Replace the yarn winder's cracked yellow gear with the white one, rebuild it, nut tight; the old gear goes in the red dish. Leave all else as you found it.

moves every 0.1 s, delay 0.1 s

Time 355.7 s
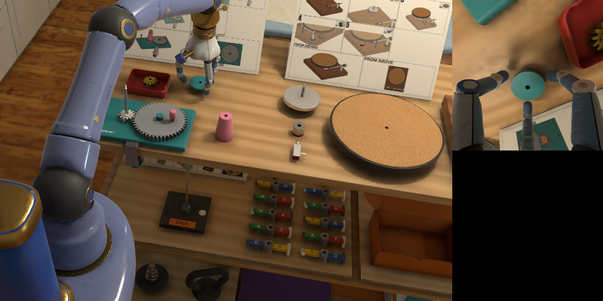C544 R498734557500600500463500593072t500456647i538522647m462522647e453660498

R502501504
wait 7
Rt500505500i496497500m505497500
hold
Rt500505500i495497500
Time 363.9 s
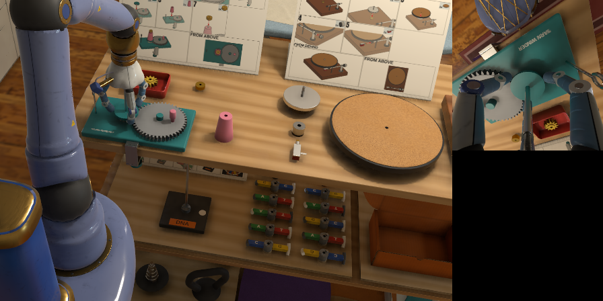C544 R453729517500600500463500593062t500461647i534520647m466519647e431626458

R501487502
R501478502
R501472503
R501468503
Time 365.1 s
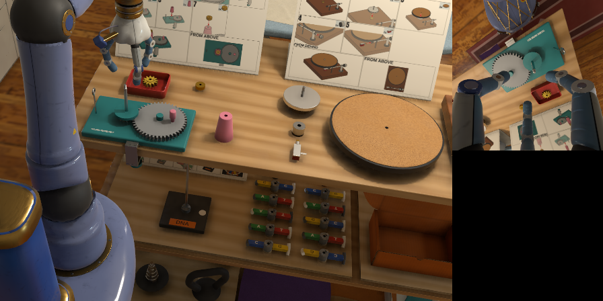C544 R459697516500600500463500593069t500458647i537521647m463521647e436622447

R551501496500500500500
R551500495
R551500495e507499492
R551501495e507500496
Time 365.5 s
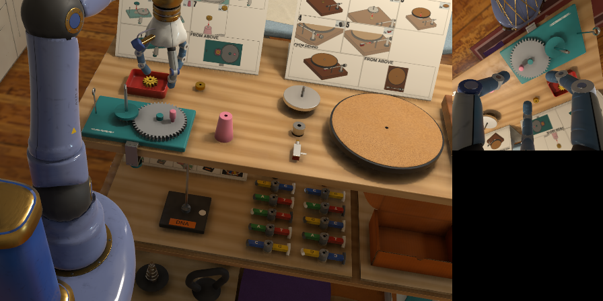C544 R480696514499600500463500593069t500458647i537521647m463521647e438624452

R551501496e510500498
R552503494e513500498
R550506495e515501500
R542514496e513501498
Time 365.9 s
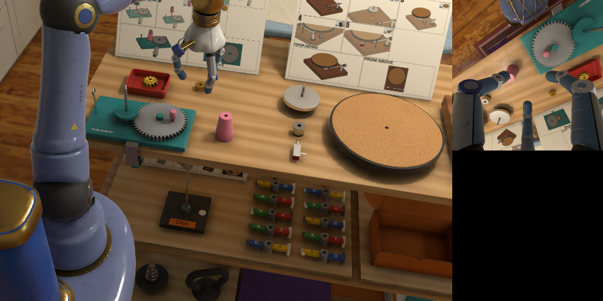C544 R501697511499600499463500593069t500458647i537521647m463521647e443628463

R532524498
R519530499
R509530500
R503525501
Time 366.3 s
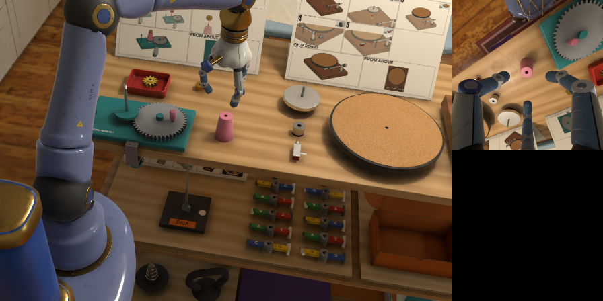C544 R514706509499600499463500593069t500458647i537521647m463521647e450633470

R502518502
R501511502
R501506502
hold
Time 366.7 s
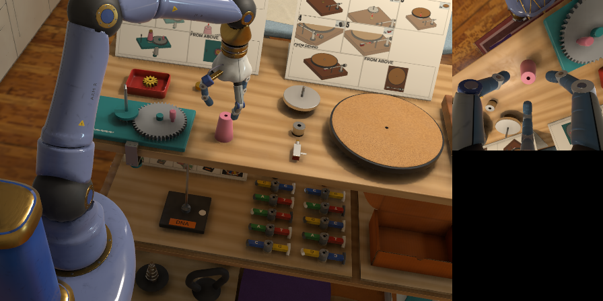C544 R515714509500600499463501593069t500458647i537521647m463521647e450634472

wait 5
R502500501
hold
hold
R502502502t500501500m501500500
R502510502t500505500i496497500m504498500
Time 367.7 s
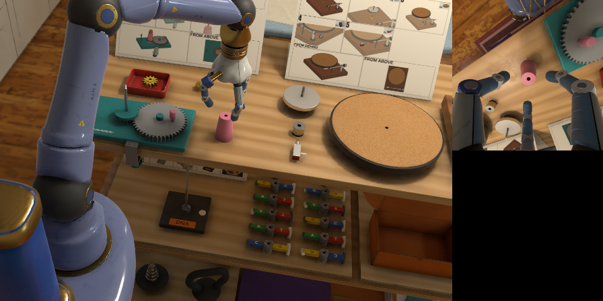C544 R515714509500600500463500593069t500458647i537521647m463521647e450634472

R501519503
R501526503500500500500t500505500i496497500m504497500
R501527502t500505500i496498500m504497500
R502524501t500501500i499500500m501499500
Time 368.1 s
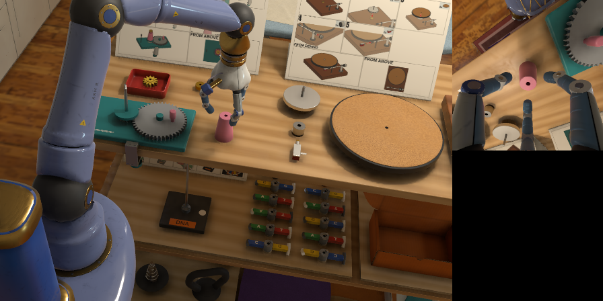C544 R515721509500600500463500593060t500463647i533519647m467519647e451636474

R502520501t500504499i494497499m506497499
R501515501t500501500i498499500m502499500
R501510502t500503499i497498499m503499499
R501505502t500506499i494497498m506497498e494489487
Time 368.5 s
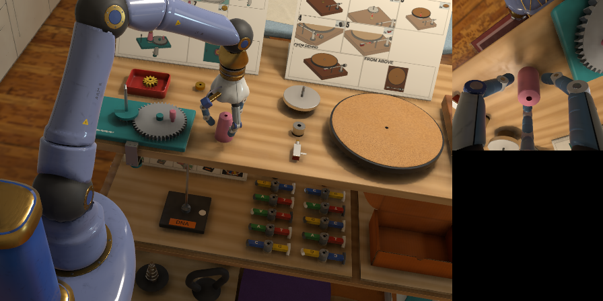C544 R515730509500600500463500593051t500466646i529517646m471517646e453638476

R502503502t500500501i500500501m500500501
Rt500498501i501501501m499501501
hold
hold
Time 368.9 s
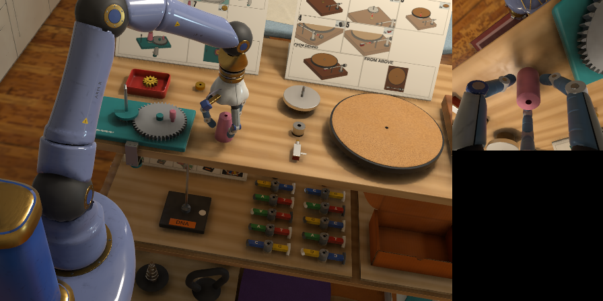C544 R515731510500600500463500593048t500468647i528516646m472516647e452638478

hold
R501501501t500503500i498498500m502498500
Rt500506500i496497500m504497500
Rm504497500
Rt500506500i496498500m504498500
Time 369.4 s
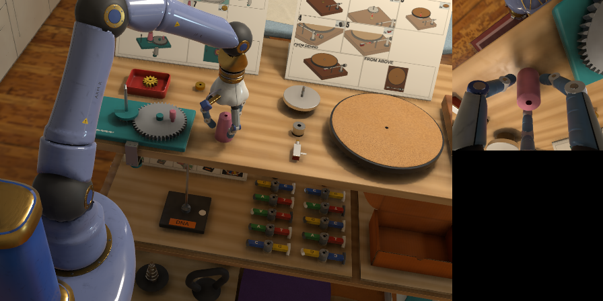C544 R515731509500600500463500593044t500470647i526515647m474515647e452638477

Rt500506500i496498500m505498500
Rt500506500i496498500m505498500
Rt500501500i499499500m501500500
Rt500504498i495497498m505497498
Rt500507497i490494496m509494496
Rt500510496i488493495m512493495
R502499502m511493495
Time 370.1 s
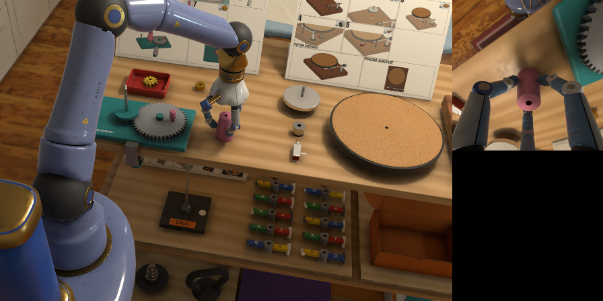C544 R515731509500600500463500593036t500475647i524514647m477513647e452638477

R502492502
R501482501
R500470502
R499460503
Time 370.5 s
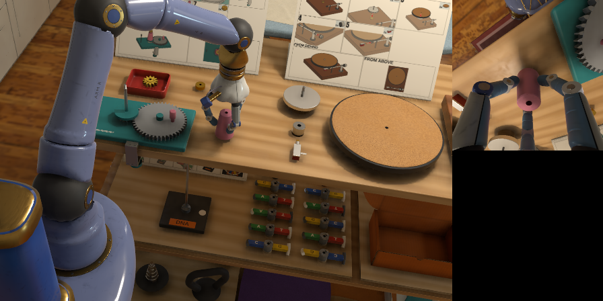C544 R515727509500600500463500593035t500476647i523514647m478513646e452637476

R494454503
R486452504
R476455505
R468461507
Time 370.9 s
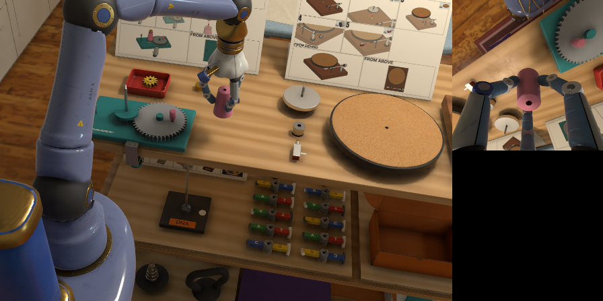C544 R512709510500600500463500593035t500476647i523514647m478513646e448632469

R460471508
R454480509
R450489509
R448495509
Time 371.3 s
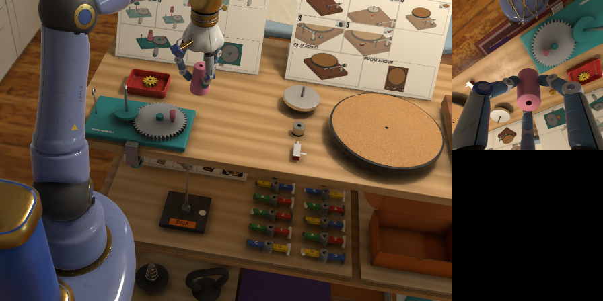C544 R495696512501600500463500593035t500476647i523514647m478513646e441626459

R447499510
R448500510
R451500509
R455500508
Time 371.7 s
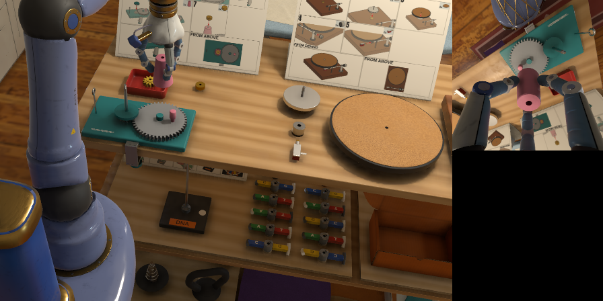C544 R473694515501600500463500593035t500476647i523514647m478513646e437623449

R462502508
R470504507i489493495m511495496
R480507505
R488509503
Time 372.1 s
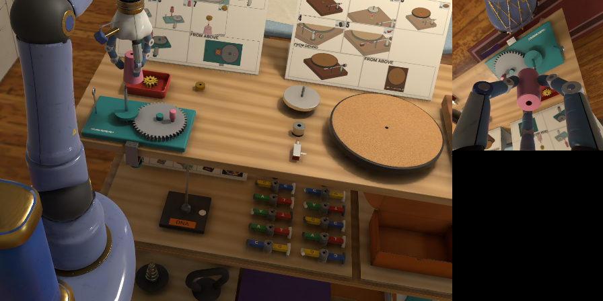C544 R457695517500600500463500593035t500476647i523514647m478513646e435622446

R494507503
R498504503
hold
hold
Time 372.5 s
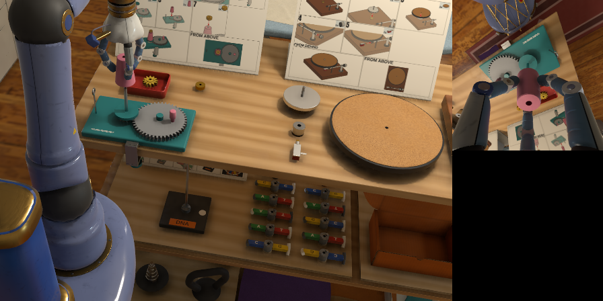C544 R453698517500600500463500593035t500476647i523513646m478513646e435622446

hold
hold
hold
R499501502
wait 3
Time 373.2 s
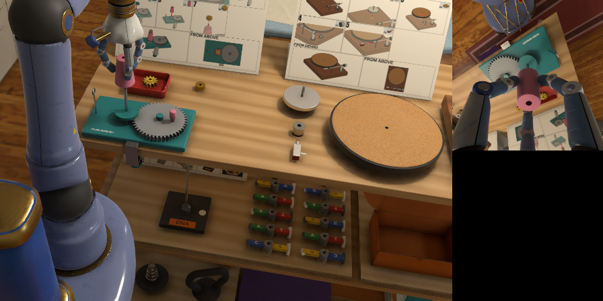C544 R453698517500600500463500593035t500476647i523513646m478513646e435622446

hold
R501501501
R501503501
R500504501
R500505502
R500506502
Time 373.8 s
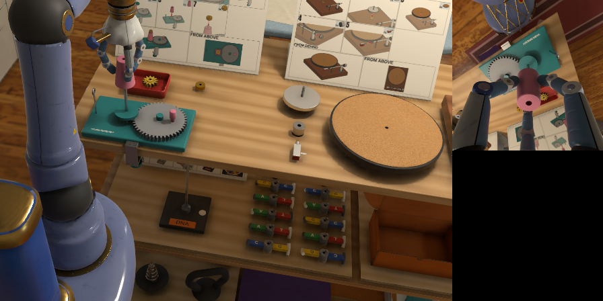C544 R453699516500600500463500593035t500476647i523513646m478513646e435622446

R501506502
R500505502
hold
hold
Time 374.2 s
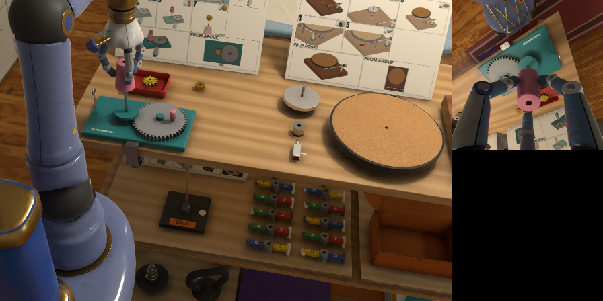C544 R453701516500600500463500593035t500476647i523513646m478513646e435622446

hold
R501511502
R501522502
R500529502
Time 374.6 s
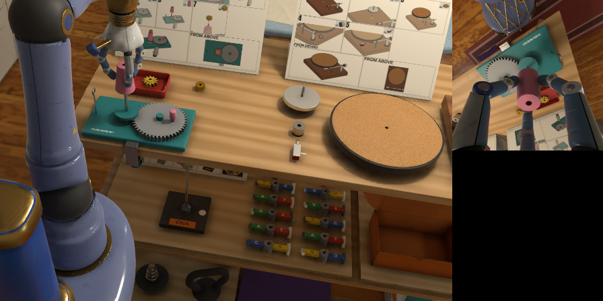C544 R453704516500600500463500593035t500476647i523513646m478513646e435622446

R500530502
R500528502
R500524502
R501518502
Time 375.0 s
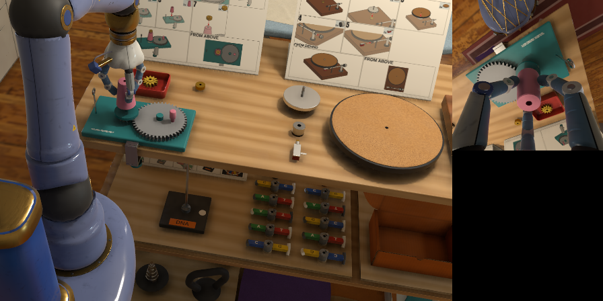C544 R453716517500600500463500593035t500476647i523513646m478513647e434623451

R501513502
R500507501
hold
hold
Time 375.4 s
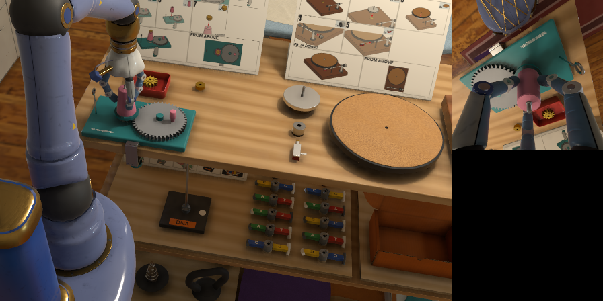C544 R453720517500600500463499593035t500476647i523514646m478513647e433624453

hold
R501500502t500504499i494496498m506497498
R501500502499500500500t500501500i499500500m501500500
R500500502t500499500i501500500m499500500
R500500502t500498500i501501500m499501500
Rt500498500i502501500m498501500
Rt500497500i502501500m498501500
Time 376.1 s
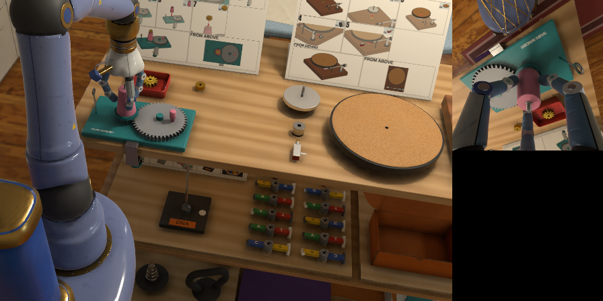C544 R453720516500600500463500593039t500474647i525515647m476514647e433624453

Rt500493500i505503500m495503500
Rt500499500i499499500m500500499
R501495502t500497500i501500500m498501500
R501488502
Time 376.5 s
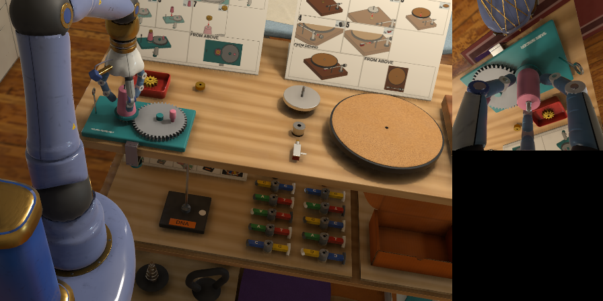C544 R453720516500600500463500593046t500470647i527516647m473516647e433624453

R501479502
R501473503
R501470503
R501469503
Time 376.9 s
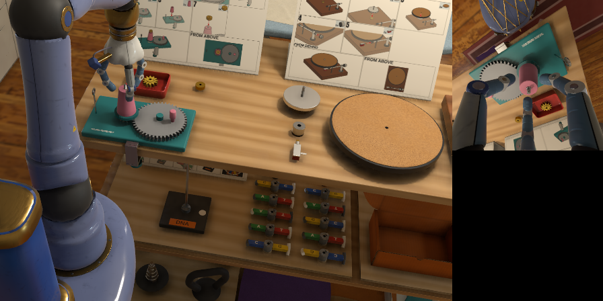C544 R453710516500600500463500593048t500468647i527516647m472516647e434623449

R506469508
R515471515
R526480525e500500499
R535492532
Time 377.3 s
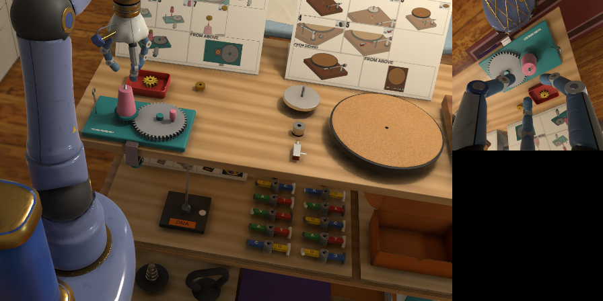C544 R457697520500600500463500593048t500468647i527516647m472516647e435623449

R539500537
R542501538
R542500538
R542501539
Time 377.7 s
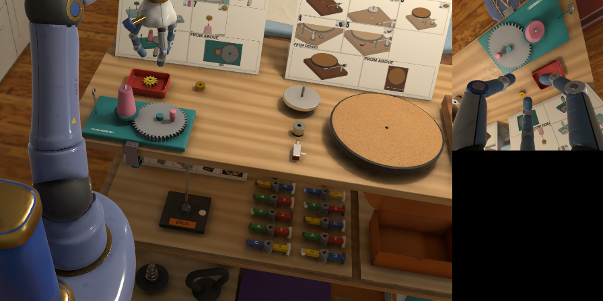C544 R472696534499600499463501593048t500468647i527516647m472516647e434630467

R543504539
R542508539502500499500
R539517536
R535527533
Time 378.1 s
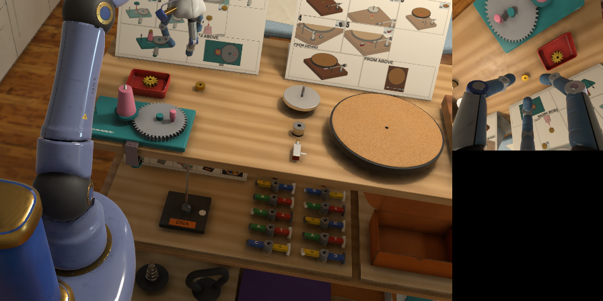C544 R488698548500600499463501593048t500468647i527516647m472516647e444643485

R527536526
R518541519
R510539512
R506534507e487485492
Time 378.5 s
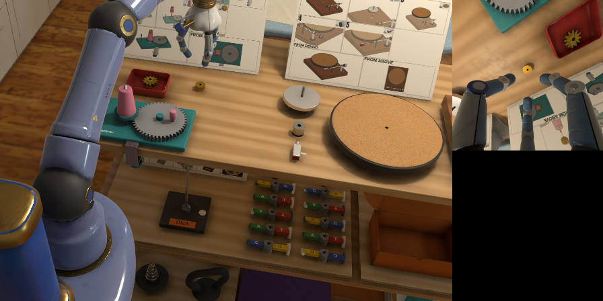C544 R497713556500600499462500593048t500468647i527516647m472516647e453656495

R503526505
R502518504
R502512504
R501507504
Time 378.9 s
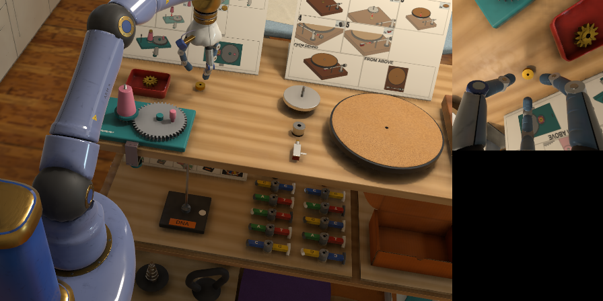C544 R498723557500600500462500593048t500468647i527516647m472516647e452658496

hold
hold
hold
R502511504t500505500i496498500m504498500
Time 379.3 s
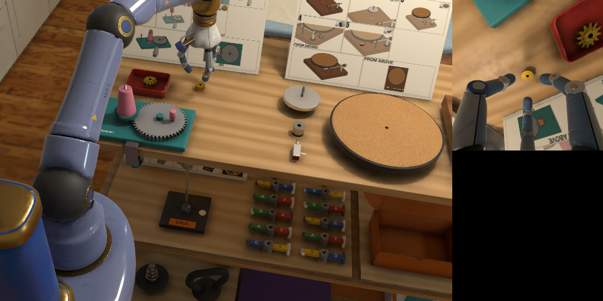C544 R498724557500600500462500593048t500468647i527516647m472516647e452658497

R502522504t500504499i495497499m505497499
R502526504i498499500m502498500
R502523504500501500500t500503499i497498499m504498499
R502517504t500501500i500500501m501500500
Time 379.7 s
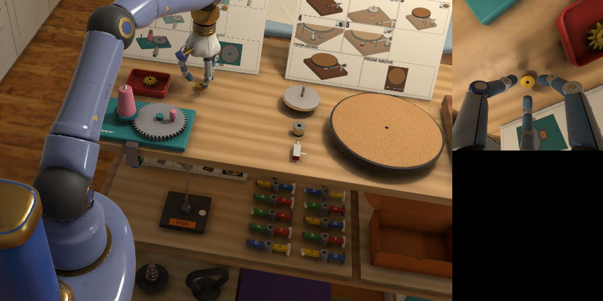C544 R498732557500600500463500593040t500472646i524514647m476514647e452660498

R502512504i499500500
R502507503i501500500m499500500
hold
R501501504
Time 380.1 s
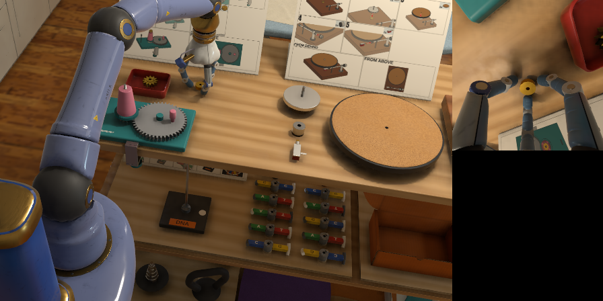C544 R498737557500600500463500593038t500473646i524514647m477514647e452661499

hold
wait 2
Rt500504500i496498500m504498500
hold
Rt500504500i496498500m504498500
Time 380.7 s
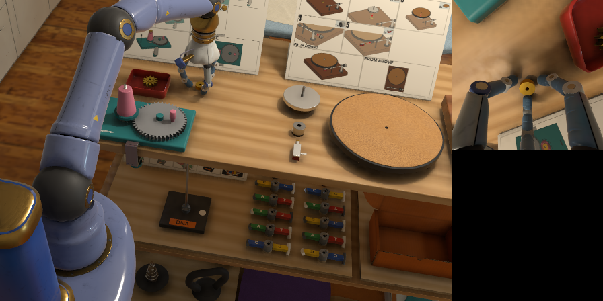C544 R498737557500600500463500593038t500474646i524513646m477513647e452661499

Rt500504500i496498500m504498500
Rt500504500i496498500m504498500
Rt500504500i496498500m504498500
Rt500502500i496498500m504497500
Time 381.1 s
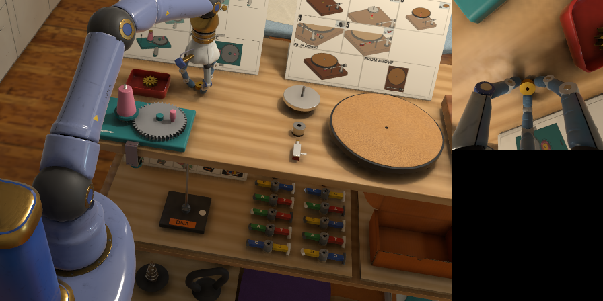C544 R498737557500600500463500593027t500479646i519511647m481511647e452661499

Ri497499499m503498499
Rt500505498i493496497m507496497
Rt500508496i490494494m511494494
R502496503t500509496i489494494
